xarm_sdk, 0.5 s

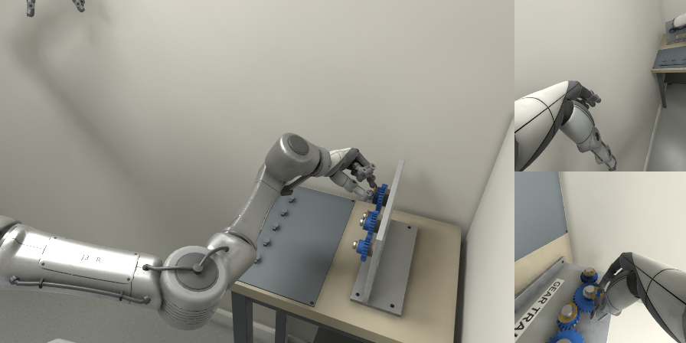R 887 -325 157, 53 -68 -50, 79 61 0, 10, tips 17 33 123, 18 69 124, 7 48 68, -11 47 60. L 396 405 451, 0 0 -100, -100 0 0, 104, tips 9 10 133, 25 -112 135, 6 -113 135, -11 -113 131. Base. Camera 280 -862 758, 40 71 -58, 87 -49 0
right.set_servo_cartesian([887.0, -325.1, 157.0, 179.9, 59.8, 127.8])
right.set_gripper_position(78)
right.move_thumb(16.7, 32.9, 122.6)
right.move_index(17.9, 69.0, 124.3)
right.move_middle(6.8, 48.2, 68.1)
right.move_ring(-10.8, 47.0, 60.0)
left.set_servo_cartesian([395.6, 404.5, 450.6, 179.9, -0.1, -90.0])
left.set_gripper_position(850)
left.move_thumb(8.8, 10.0, 133.1)
left.move_index(24.9, -112.4, 134.9)
left.move_middle(6.5, -112.6, 135.3)
left.move_ring(-11.4, -113.3, 131.3)
base.move(0.0, 0.0, 0.0)

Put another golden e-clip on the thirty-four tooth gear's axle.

right.set_servo_cartesian([887.1, -325.4, 145.5, 180.0, 59.8, 127.8])
right.set_gripper_position(0)
right.move_thumb(17.7, 37.9, 120.6)
right.move_index(18.9, 64.0, 122.3)
right.move_middle(6.8, 48.3, 68.1)
right.move_ring(-10.9, 46.0, 61.0)
left.set_servo_cartesian([395.8, 404.7, 450.5, 179.9, 0.0, -90.0])
left.move_thumb(8.8, 9.9, 133.1)
base.move(0.0, -0.1, 0.0)
